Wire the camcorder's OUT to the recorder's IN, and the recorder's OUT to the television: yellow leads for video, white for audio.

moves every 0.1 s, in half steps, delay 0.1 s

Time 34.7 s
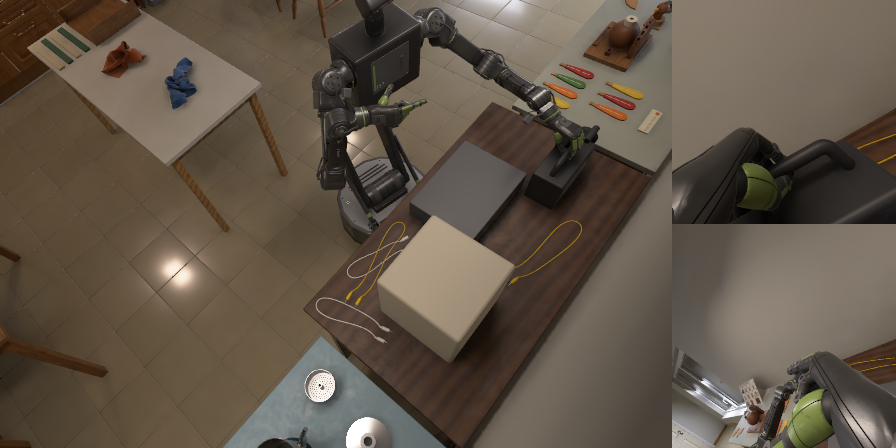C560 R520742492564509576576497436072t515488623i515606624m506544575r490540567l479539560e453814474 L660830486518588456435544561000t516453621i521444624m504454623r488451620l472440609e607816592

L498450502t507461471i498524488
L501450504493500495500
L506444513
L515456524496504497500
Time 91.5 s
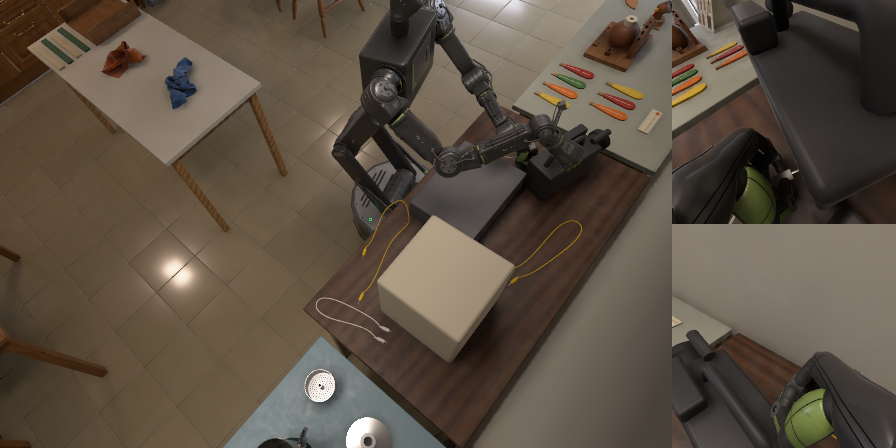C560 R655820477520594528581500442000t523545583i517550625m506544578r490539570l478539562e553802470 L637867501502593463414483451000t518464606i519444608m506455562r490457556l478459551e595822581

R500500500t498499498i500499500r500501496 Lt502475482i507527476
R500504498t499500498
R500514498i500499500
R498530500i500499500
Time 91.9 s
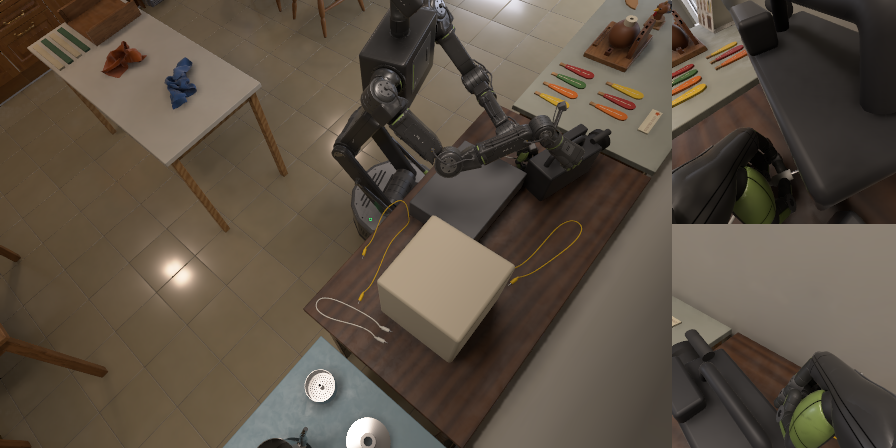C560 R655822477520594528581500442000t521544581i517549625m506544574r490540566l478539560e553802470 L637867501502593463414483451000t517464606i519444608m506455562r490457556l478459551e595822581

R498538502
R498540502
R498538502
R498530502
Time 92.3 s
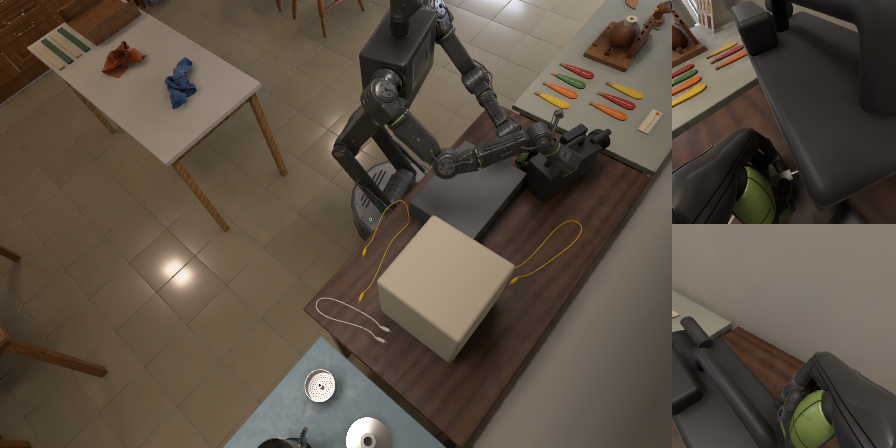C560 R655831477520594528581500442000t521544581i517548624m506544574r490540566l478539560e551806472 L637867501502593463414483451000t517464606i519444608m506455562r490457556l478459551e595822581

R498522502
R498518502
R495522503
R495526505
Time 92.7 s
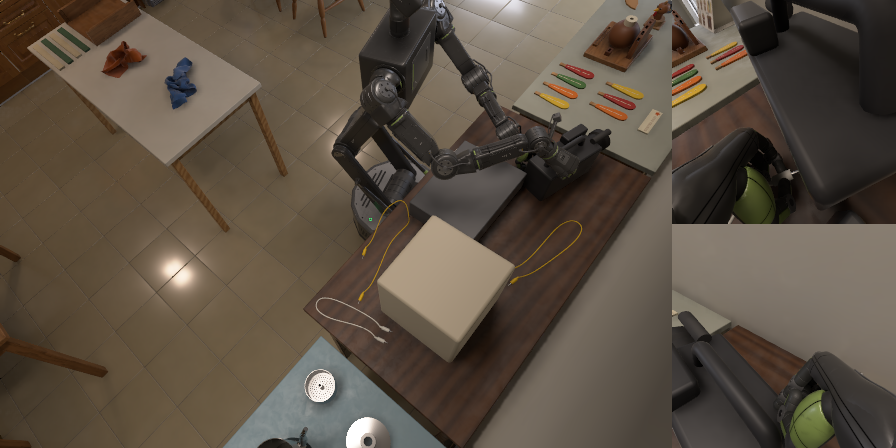C560 R656833477522594527581498442000t521544581i518546624m506544574r490540566l478539560e550807472 L637867501502593463414483451000t517463606i519444608m506455562r490457556l478459551e595822581

hold
R493526505
hold
Ri499504501
hold
R493528507i499503501 L501498496
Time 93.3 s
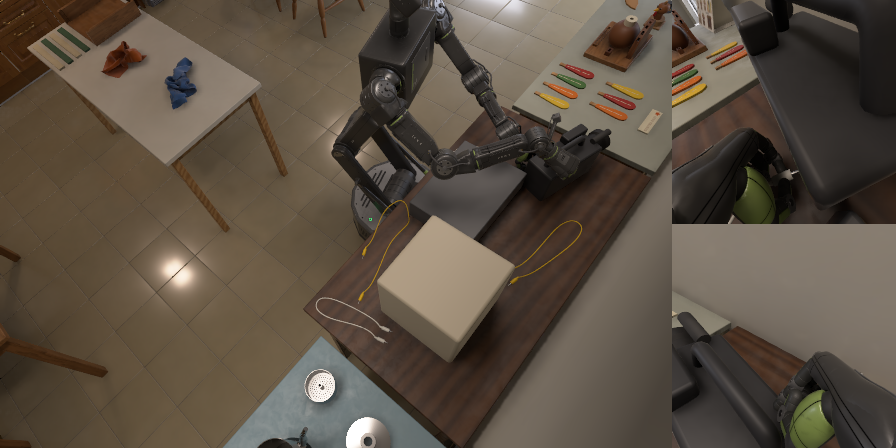C560 R656833476522594527581498442000t521544581i518545623m506544574r490540566l478539560e550807472 L637867501502593463414483451000t517463606i519444608m506455562r490457556l478459551e595822581

R493534507i499503501 L503496492500498500500
R493536507i499504502 L504496488500496500500e509486483
Ri499504502 L504496484500494500500e513480482
L507496483500494500500e509482481
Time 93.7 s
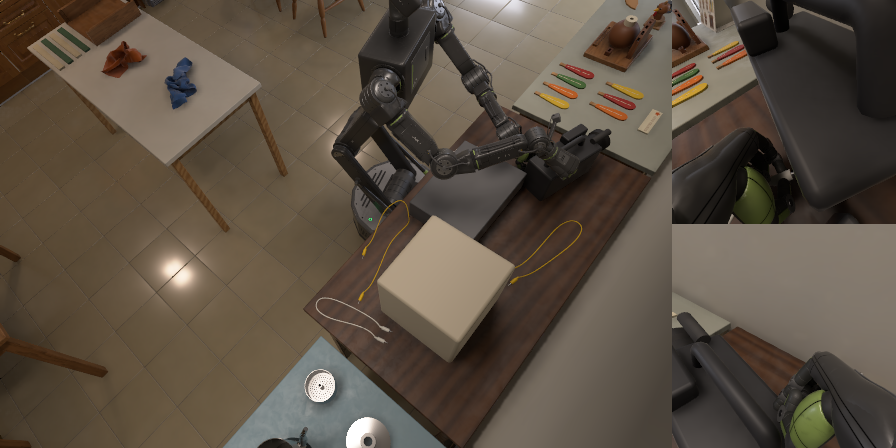C560 R656833476523594527581497442000t521544581i518545623m506544574r490540566l478539560e550808472 L638867500503593463416483449000t516463606i519444608m506455562r490457556l478459551e596820578

Ri499506502 L507494483498496500500e507482481
R493536507i499506502 L507494481498496500500e507480481
Ri499506502 L507494479500496500500e506480477
R493538507i499506502 L507492481500498500500e505484479
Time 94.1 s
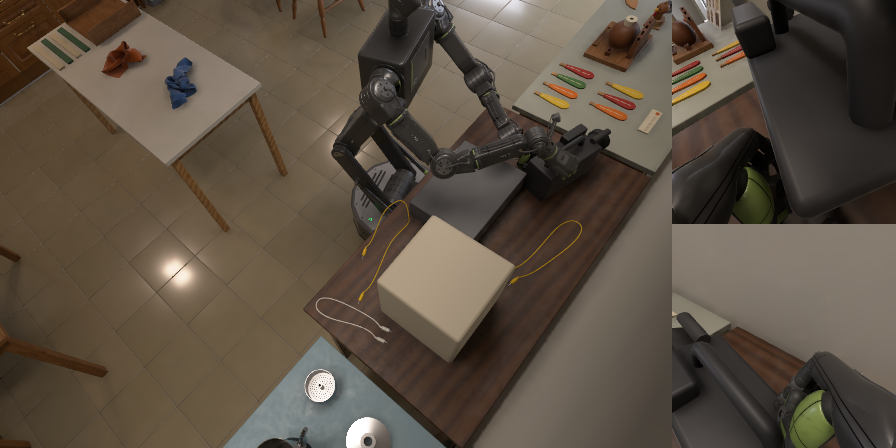C560 R656833476523594527581497442000t521544580i517547624m506544574r490540566l478539560e550807472 L638867498505593463418483445000t514463605i519443608m506455562r490457556l478459551e597817575

Ri499506502
L506494487
hold
Ri499504501
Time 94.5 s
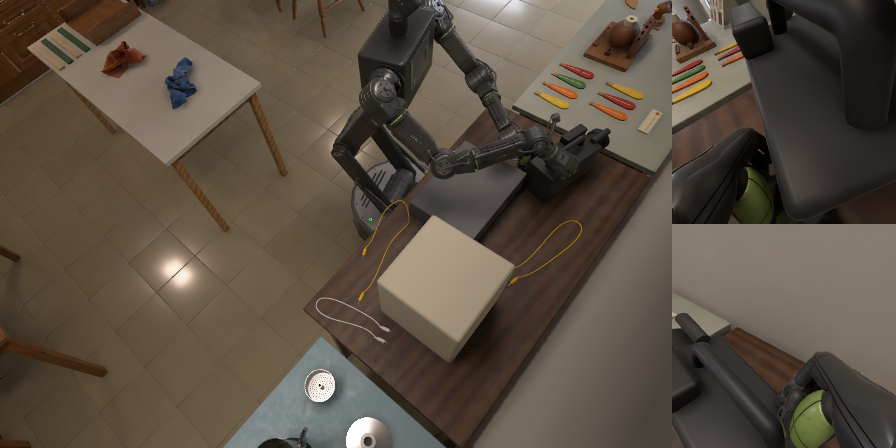C560 R656833476523594527581497442000t521545580i517549625m506544574r490540566l478539560e550808472 L638867497505593464419483444000t513463605i518443608m506455562r490457556l478459551e598816574

Rt500499500 L506492487500498500500t508476483
R493544509i499503501 L507490481504490503500e501470464
R491546509 L508490475506486503500e503458452
R491546509 L510488471502490502500t508475481i506526479e501462456
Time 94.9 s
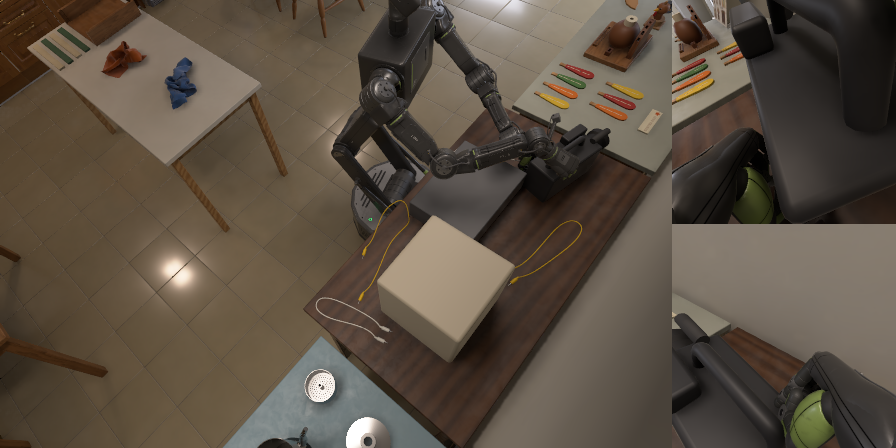C560 R656833476523593527581497442000t521545580i517550625m506544574r490540566l478539560e550807472 L639867496506594467423483439000t513463605i518443608m506455562r490457556l478459551e598812569

Rt501498501i500502500 L510490475500496500500e499472467
Ri500501500 L507488479e499482480
Rt501497501i500501500 L507488483498502500500
Ri500498500
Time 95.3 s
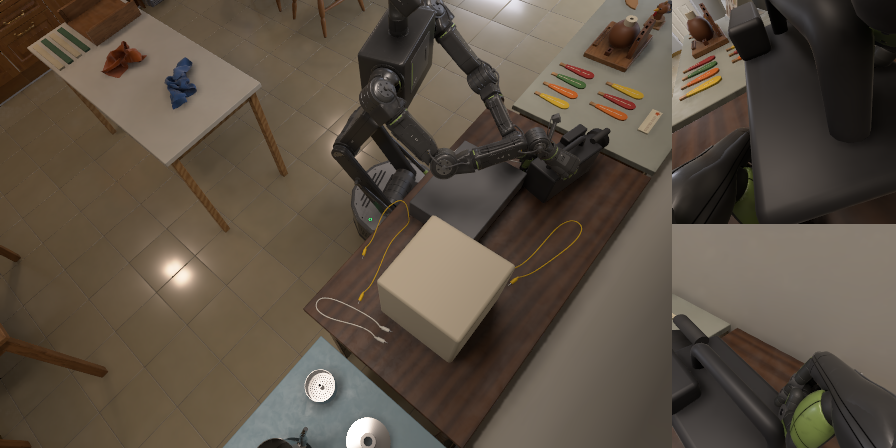C560 R656832476524593527581496442000t521545580i517551625m506544574r490540566l478539560e550807472 L639867494506595468425483436000t512462605i519443608m506455562r490457556l478459551e598809566

Rt501497502
R490544515i500496499 L504490488
R490536515501500508500i499500500 L501492494
R490526515t501496502i499499499 L498494500e509496505
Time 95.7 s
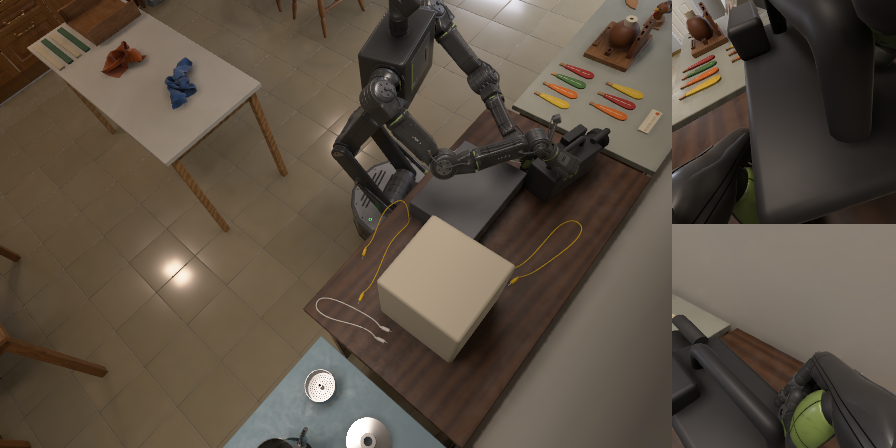C560 R656833475523593528582497442000t521545580i517550625m506544574r490540566l478539560e550807472 L639867494506594468425483436000t512462605i519443608m506455562r490457556l478459551e598810567

R490516513i499498499
R490504511i500498499
R492490511i499501500
R494480511i499500500
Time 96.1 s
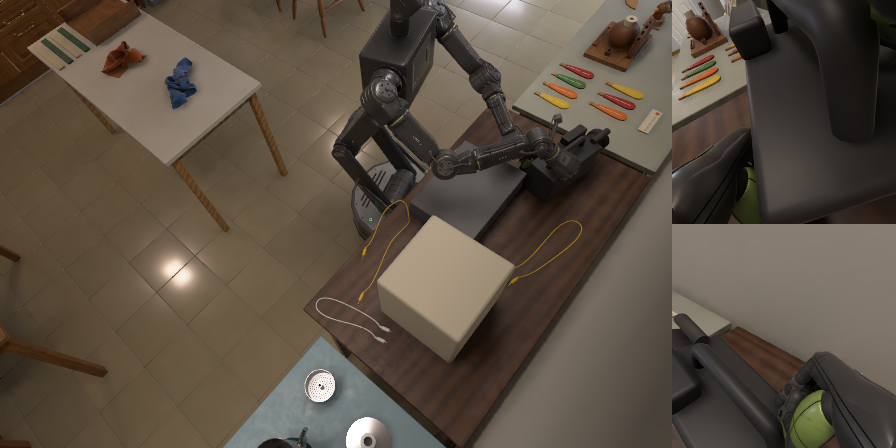C560 R656832475520594528582500442000t521544580i517550625m506544574r490540566l478539560e551807472 L639867494506594468425483436000t513462605i519443608m506455562r490457556l478459551e599810568

R496474512i500498500
R499480510
R499488508t501499501
hold
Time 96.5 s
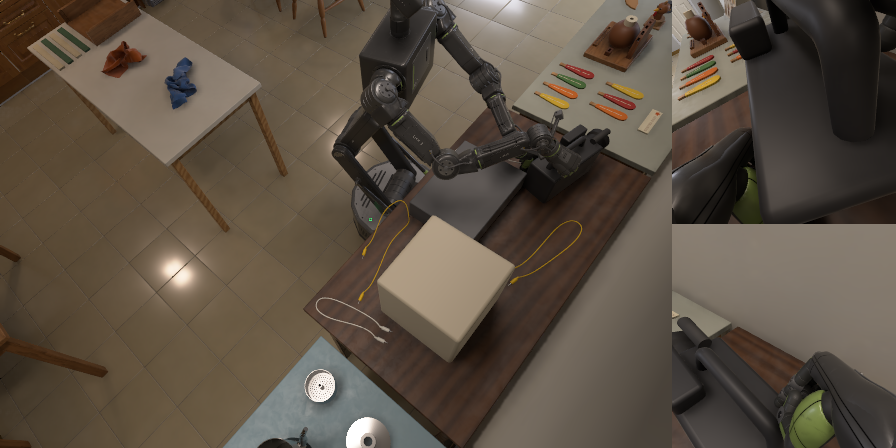C560 R655829476520594528582500442000t521543581i517548624m506544574r490540566l478539560e551805472 L639867494506594467425483436000t513463605i519443608m506455562r490457556l478459551e599810568

Rt500500501
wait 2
Lt504485491i503517490
Lt500498499i500502499
Rt500500501 L500496502t500502500i500498500
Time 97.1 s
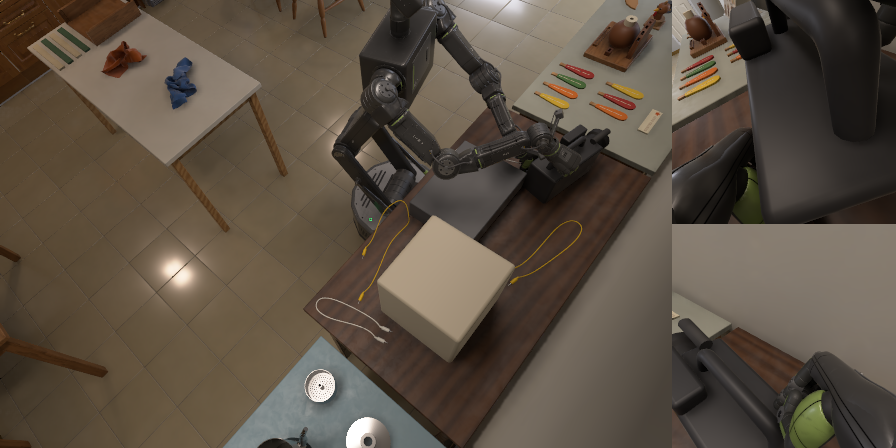C560 R655828476520594528582500442000t521543581i517546624m506544574r490540566l478539560e551805472 L639866494506594467425483436000t513463606i519443609m506455562r490457556l478459551e599809568

Rt499500500 Lt500504500i499496500
Rt499500500 Lt501508501i499493499m500501502r500501502l500501501
R499494504 L499494504t503509502i499493499m500501507r500503503l500501503e509490497
R499474504t501500500 L499476510t504504500i500496499m500502507r500502506e519486507
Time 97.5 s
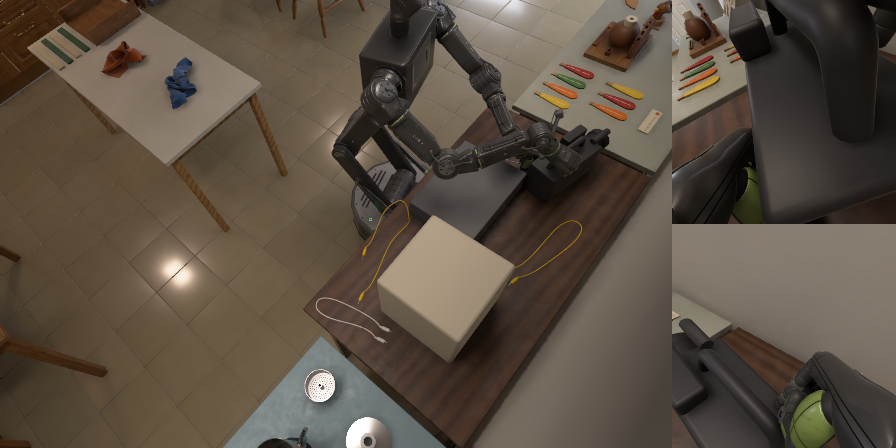C560 R655828477520594528582500442000t520544581i517547624m506544574r490540566l478539560e551805472 L639866494506594467425483437011t514471607i518436608m506456565r490458558l478459552e600809568

R495448503499502496500 L495456519500502498500i500499500m500501507r500501504l501501505e531484521
R473430492501508494500 L488442528499510494500t502498499m500500505r500500503e544486543
R447428476505514493500t500501500 L476434537496522489500t501499500m500499504r500500505l501501504e547494564
R420440464509518491500 L467428544490534484500e546500584
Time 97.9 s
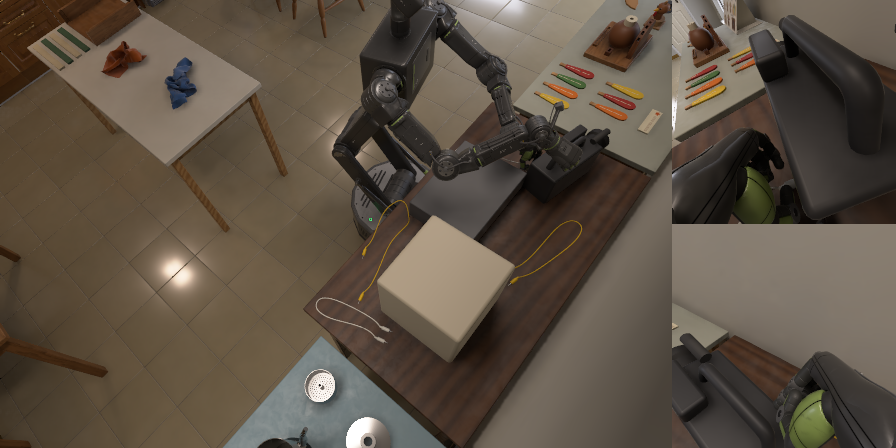C560 R650815474525593528578498437000t521544581i517547624m506544574r490540566l478539560e548804467 L637854499508593465419486443011t517471606i518435608m506457573r490460563l479461557e609807578

R403452457511522492500 L461428547487542480500r500500502l500500502
R396458452514524490500e420520454 L458430548485546480500r500500501
R392458450514524488500 L459430546483546481500l500500501
R392460450512524490500 L466438541484542485500t500501500
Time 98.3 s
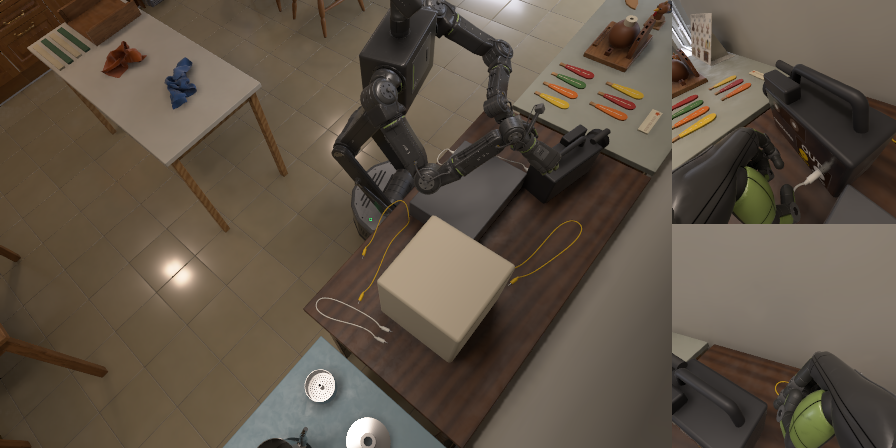C560 R628805464538587531566498425000t521544581i517547624m506544574r490540566l478539560e531809457 L628838508508587452404495474011t518471606i518435608m506456574r490460566l479461559e617806599

R393460448512526490500 L471448534485536490500i500499500
R394460450512526488500 L478460525489526492500e514482557
R392458450510526487500 L485470520491520495500
R394458450508524487500 L490484511
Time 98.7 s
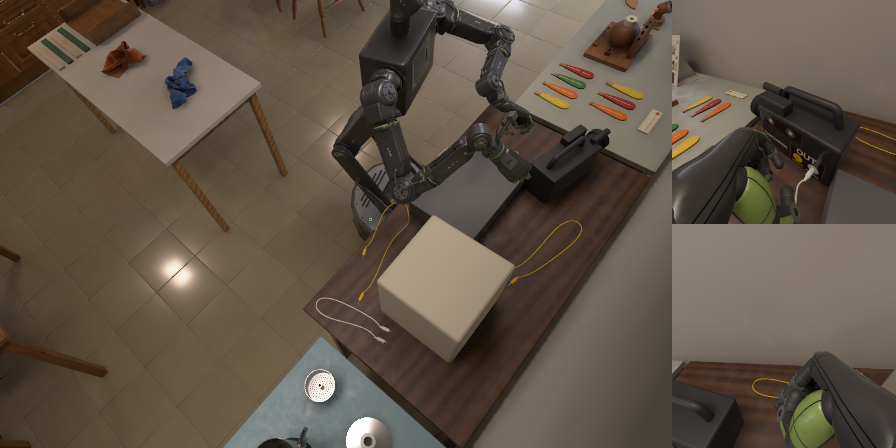C560 R605796452553580529549499413000t521544581i517547624m506544574r490540566l478539560e512811452 L623829514502582443400500496012t518472606i518434608m506456574r490460566l479461560e620802612

R396460450508524487500
R406464454508522487500
R419468462506518489500 L500498502
R439474473503514492500
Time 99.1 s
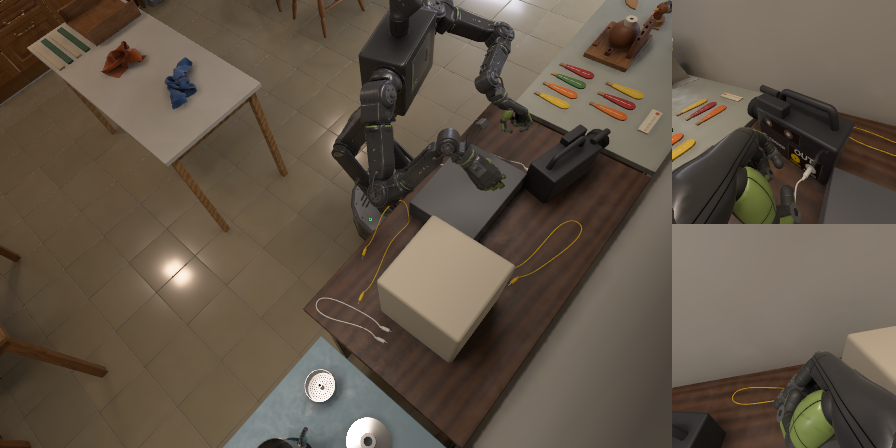C560 R585789442564573523534500406000t521544581i517547624m506544574r490540566l478539560e494811451 L622829514502582443400500497012t518472606i518434608m506456574r490460566l479461560e620802613

R456480481503512494500
R477488493
R492496499
hold
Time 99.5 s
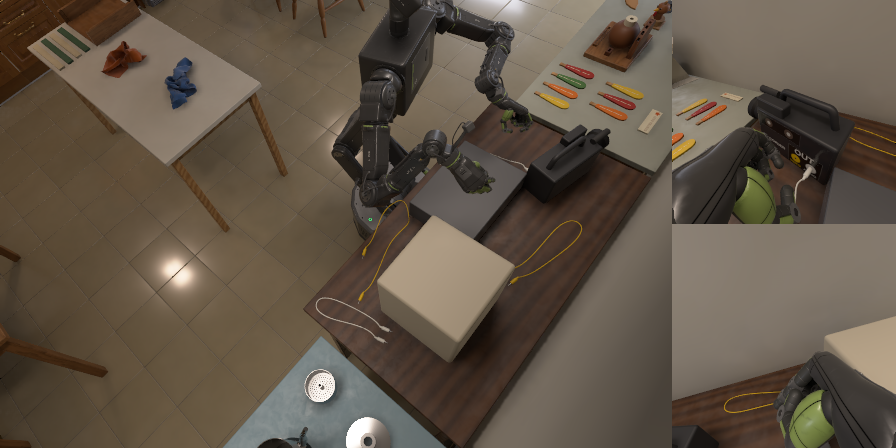C560 R580786439567571521529500404000t521544581i517547624m506544574r490540566l478539560e490812452 L623829514502582443400500497012t518472606i518434608m506456574r490460566l479461560e620802613

hold
hold
B502498494
B505494483
B509489469
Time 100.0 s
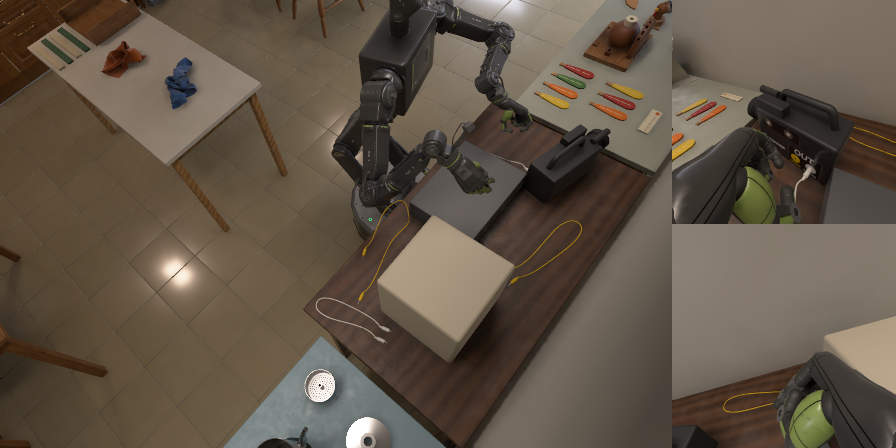C560 R578786438568571520528500404000t521544581i517547624m506544574r490540566l478539560e488812451 L622828513501582442400500498012t518472606i518434608m506456574r490460566l479461560e621802609

R499500496 B512485457
B515482446
B518479437
B519476432
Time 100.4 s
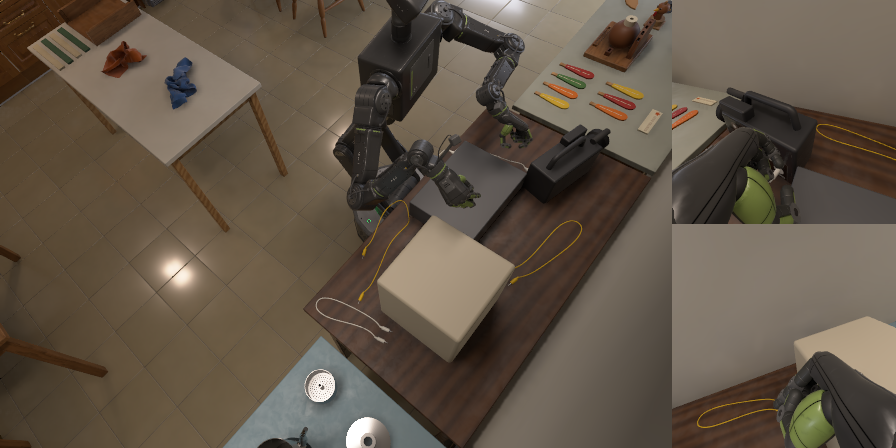C560 R561786421570571510514500401000t521544581i517547624m506544574r490540566l478539560e472811447 L615829489493582443401500513012t518472606i518434608m506456574r490460566l479461560e628802582

B520475428
B520475426
B520475428
B519476432
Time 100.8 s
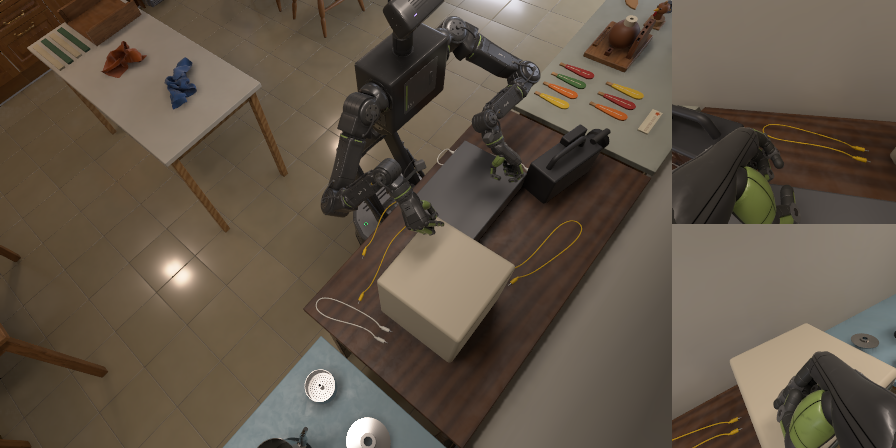C560 R529786400570571494491500400000t521544581i517547624m506544574r490540566l478539560e448811445 L597829454480582446406500534012t518472606i518434608m506456574r490460566l479461560e631802542

B517478437
B515481445
B513485456
B509489467
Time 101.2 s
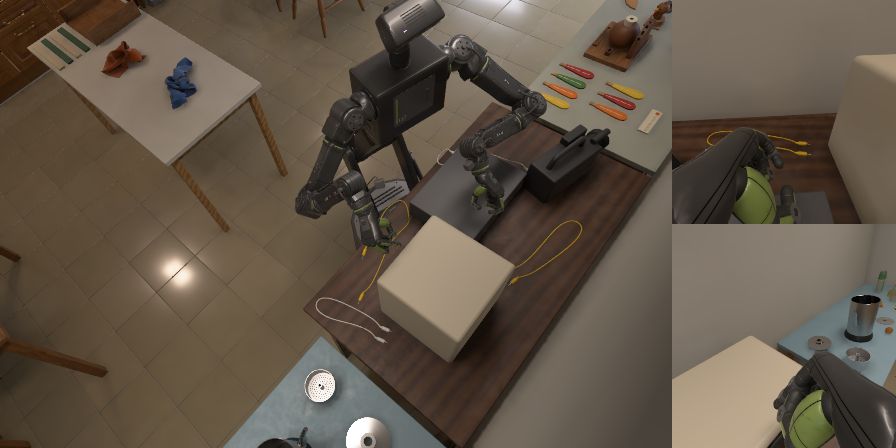C560 R499787389568571482473500404000t521544581i517547624m506544574r490540566l478539560e430811448 L576829430471582451414500551012t518472606i518434608m506456574r490460566l479461560e627802512

B505494480
hold
hold
hold
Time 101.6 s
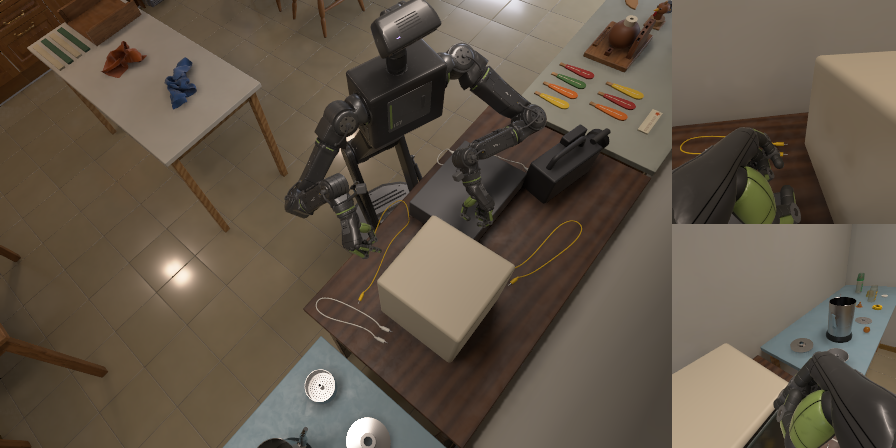C560 R491786387567571478469500405000t521544581i517547624m506544574r490540566l478539560e426811449 L570829424469582452417500555012t518472606i518434608m506456574r490460566l479461560e625802507

hold
hold
hold
hold
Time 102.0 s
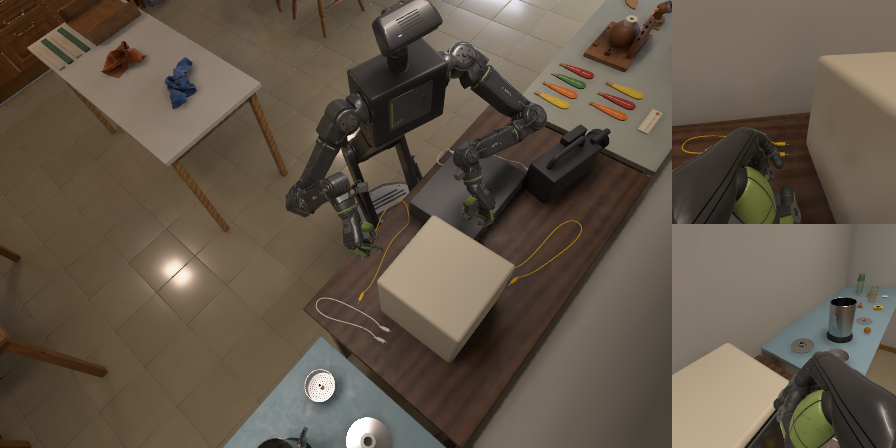C560 R491786387567571478469500405000t521544581i517547624m506544574r490540566l478539560e426811449 L570829424469582452417500555012t518472606i518434608m506456574r490460566l479461560e625802506

hold
L504500503
L515510492500504498500
L529522482501508494500
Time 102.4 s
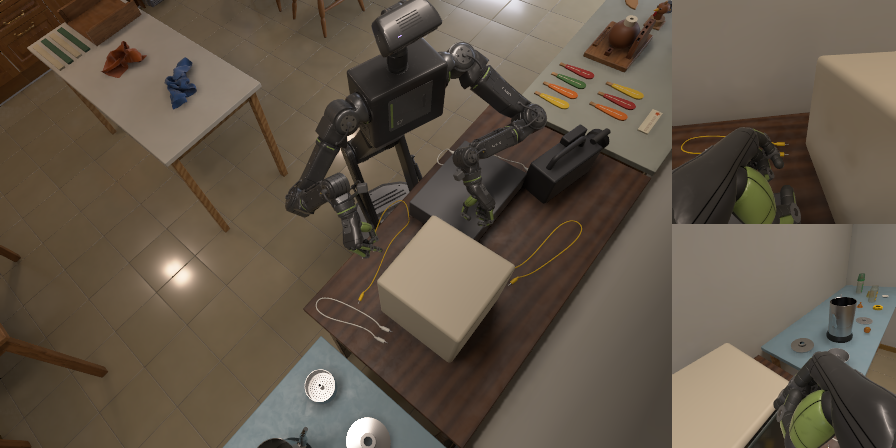C560 R491786387567571478469500405000t521544581i517547624m506544574r490540566l478539560e426811449 L571829424468582452417500556012t518472606i518434608m506456574r490460566l479461560e626802507

L541534472501512492500
L552544463501514490500
L561552457500516488500e513490510
L566556451500518486500e509490505
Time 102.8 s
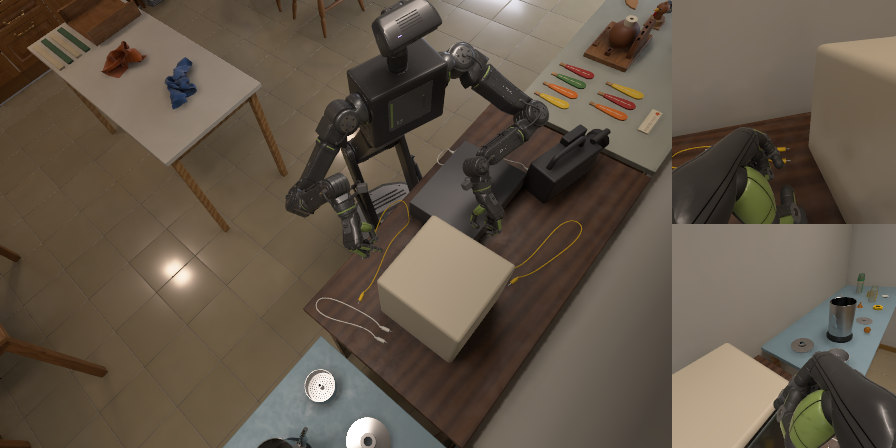C560 R491786387567571478469500405000t521544581i517547624m506544574r490540566l478539560e426812449 L580838416470585456423505563012t518472606i518434608m506456574r490460566l479461560e628800510

L570558450500518486500e504492499
L570558450498518486500e499494494
L568558451498518486500
L561556457498516488500
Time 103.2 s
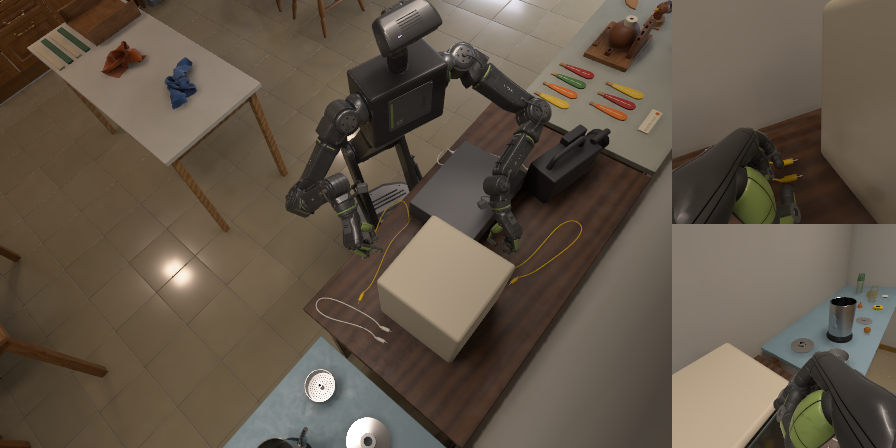C560 R491786387567571478469500405000t521544581i517547624m506544574r490540566l478539560e426811449 L595852405473588461434513574012t518472606i518434608m506456574r490460566l479461560e628799509

L541558470497512491500
L522558485497506493500
L509550495
L502534500
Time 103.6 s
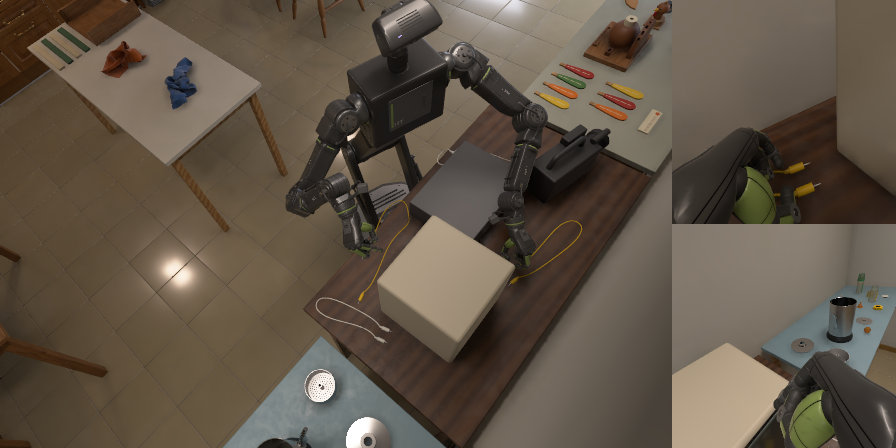C560 R491786387567571478469500405000t521544581i517547624m506544574r490540566l478539560e426811449 L604865399476589462440517578012t518472606i518434608m506456574r490460566l479461560e624804506

L500518502
hold
L500498502
hold
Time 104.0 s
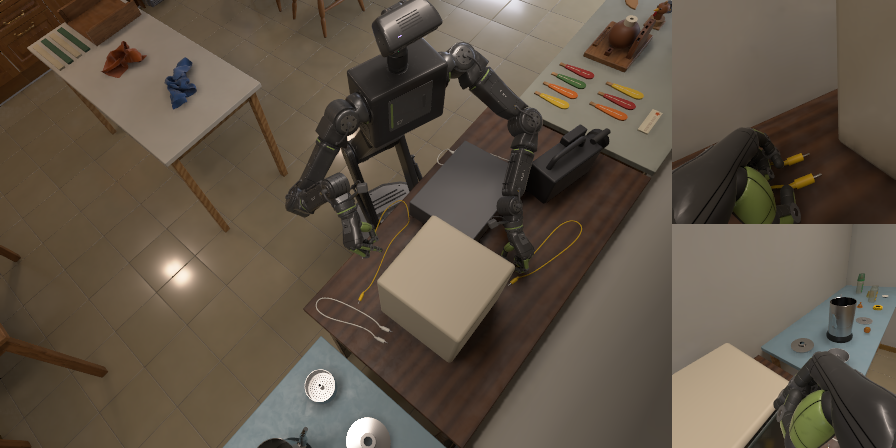C560 R491786387567571478469500405000t521544581i517547624m506544574r490540566l478539560e426811449 L604869399476589461440518578012t518472606i518434608m506456574r490460566l479461560e622805506

hold
L496498499
L492500497500502500500e498494488
L492502497
L492502497500502500500
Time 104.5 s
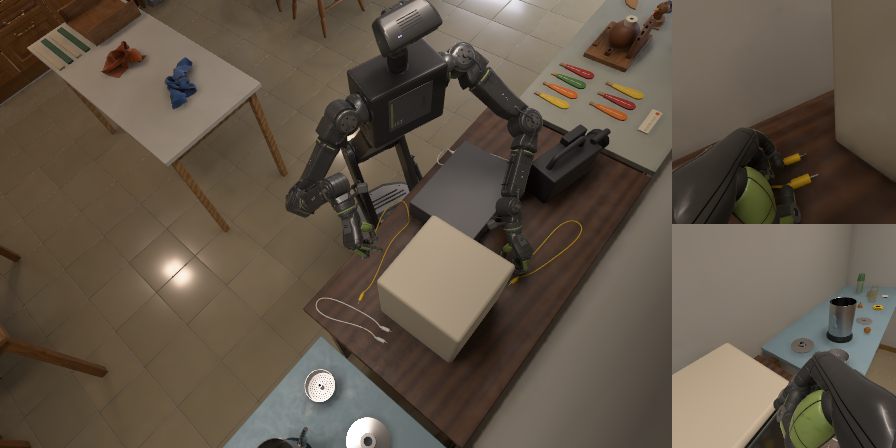C560 R491786387567571478469500405000t521544581i517547624m506544574r490540566l478539560e426812449 L602869398476589462441518579012t518472606i518434608m506456574r490460566l479461560e622805505

L492502497500502500500
L492502497500502500500
L492502497500502500500
L492504497500502500500
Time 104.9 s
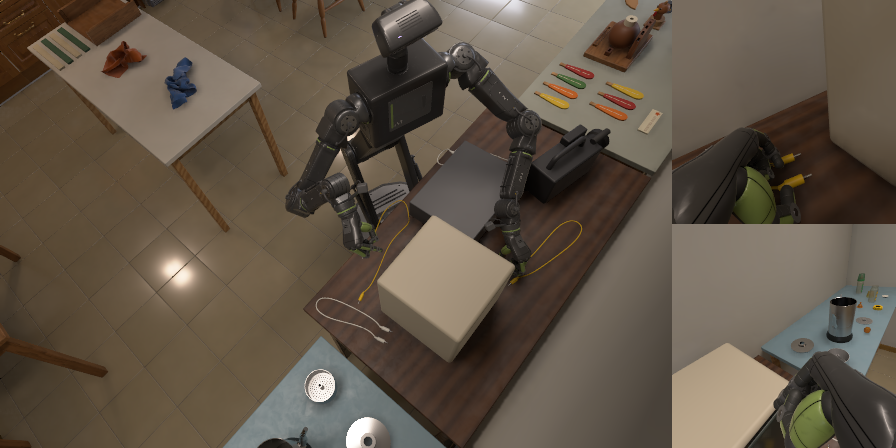C560 R491786387567571478469500405000t521544581i517547624m506544574r490540566l478539560e426812449 L600870397475589462442517580012t518472606i518434608m506456574r490460566l479461560e621805503

L494504497500502500500
L494504497
L498504500
L500506502
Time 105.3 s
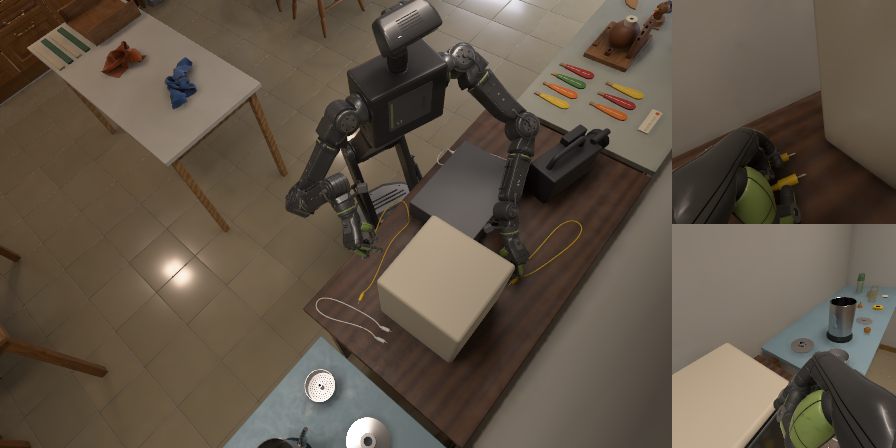C560 R491786387567571478469500405000t521544581i517547624m506544574r490540566l478539560e426812449 L599872396475589463443517580012t518472606i518434608m506456574r490460566l479461560e619806502

L502506502
L500506502
L499506504
L499504504
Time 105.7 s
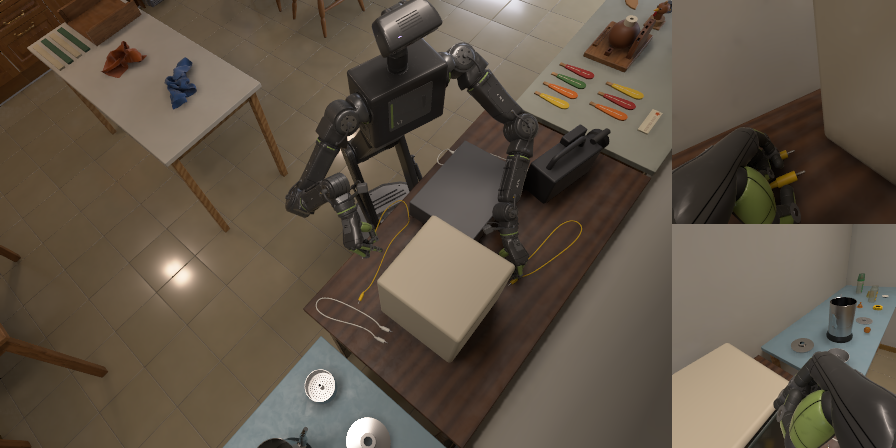C560 R491786387567571478469500405000t521544581i517547624m506544574r490540566l478539560e426812449 L599874396475589463443517580012t518472606i518434608m506456574r490460566l479461560e618807502

L502504502
L502504502
L500498502
hold
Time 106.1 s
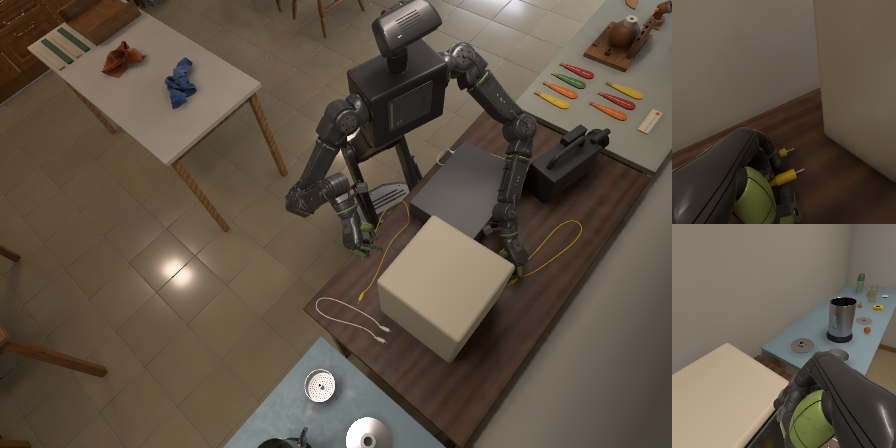C560 R491786387567571478469500405000t521544581i517547624m506544574r490540566l478539560e426812449 L599874396475589463443517580012t518472606i518434608m506456574r490460566l479461560e618807502

L502498502
Lt499500501
hold
hold
L499498508502500502500
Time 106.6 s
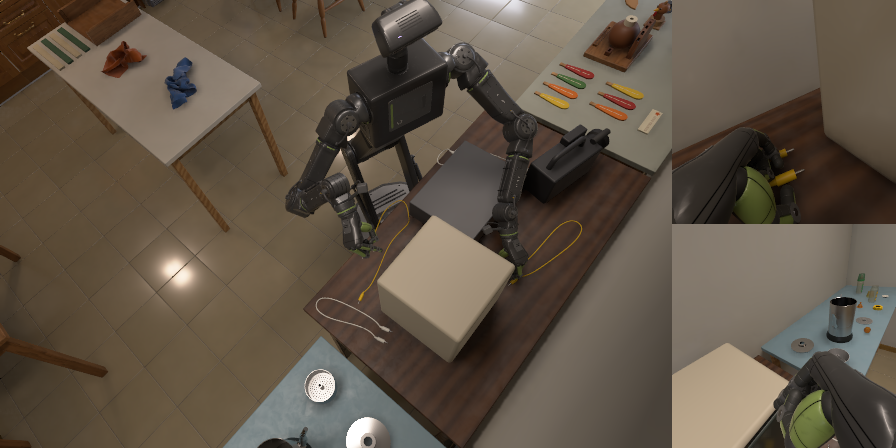C560 R491786387567571478469500405000t521544581i517547624m506544574r490540566l478539560e426812449 L599874396475589463443517580012t518472607i518434608m506456574r490460566l479461560e618807502

L494498513504500503500t499501500
L492498513507500505500
L492498511513500510500
L497500510516500513500
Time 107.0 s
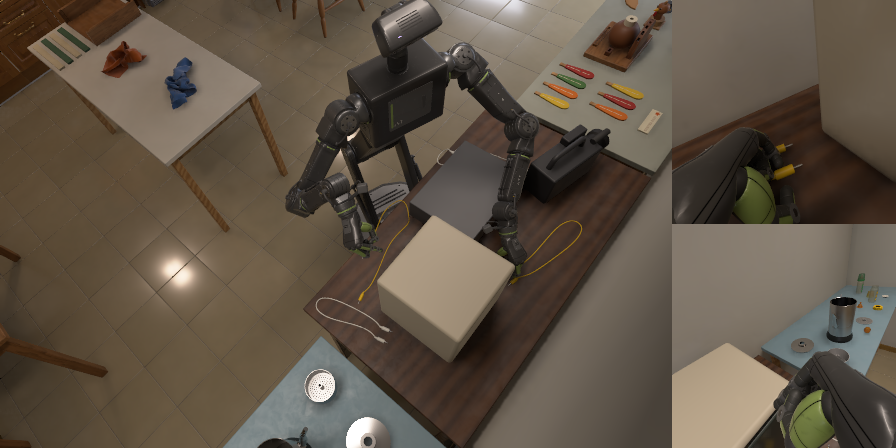C560 R491786387567571478469500405000t521544581i517547624m506544574r490540566l478539560e426812449 L597874398470590468442510581013t517472607i518433608m506456574r490460566l479461560e619805502

L499502506517500511500
L499502504509502507500t501500500i500501500
hold
L501498504500500500500
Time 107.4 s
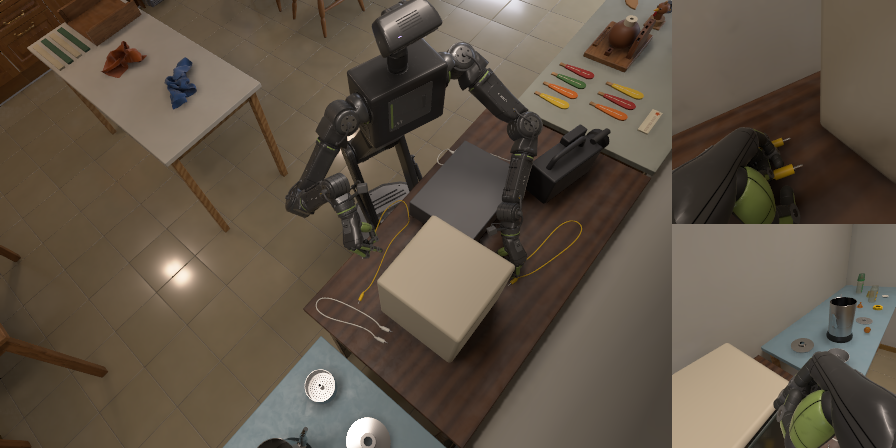C560 R491786387567571478469500405000t521544581i517547624m506544574r490540566l478539560e426812449 L597875399465590475442500582012t518472607i518434608m506456574r490460566l479461560e620802499

Lt500495500i500505500
L500498502
Li501505500
Li501505500
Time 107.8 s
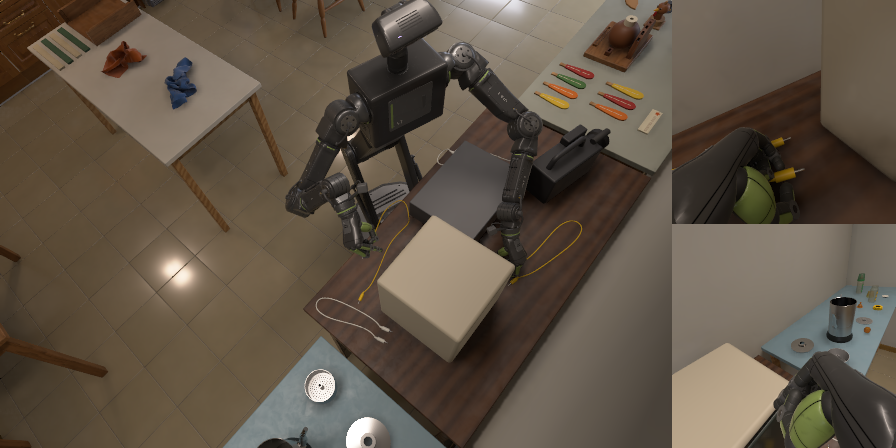C560 R491786387567571478469500405000t521544581i517547624m506544574r490540566l478539560e426812449 L597875399465590475442500581006t518468607i518439608m507456574r490460566l479461560e620802499

Lt500498500i501505500
Lt500498500i500505500
Li500501500
Lt501491495i502510494m500500499r500500498l500500499
